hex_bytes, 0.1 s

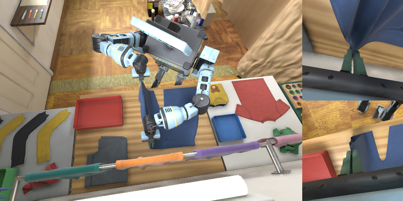R -52 845 567, -2 99 10, 99 1 13, 2. L 20 959 140, 6 88 -47, 99 1 14, 6. Base. Camera 1835, 2 90 43, 100 -2 0

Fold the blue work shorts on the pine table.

800800800800800800FFF800800800800800800F117C9845800
